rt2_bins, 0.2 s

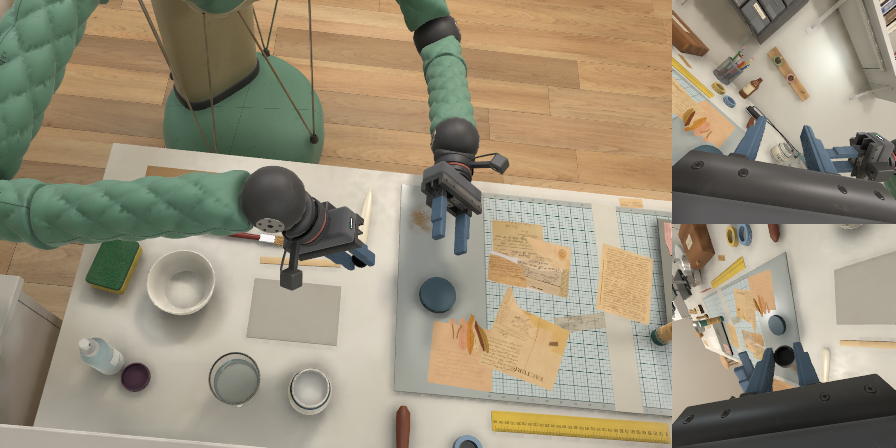R 777 -290 170, 48 41 -78, -52 -58 -63, 27. L 843 -147 161, 65 -75 11, -64 -45 62, 49. Camera 962 -574 1020, -27 32 -91, 65 76 7

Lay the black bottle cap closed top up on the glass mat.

0 137 147 140 153 139 118 200 123 131 139 99 126 128 154
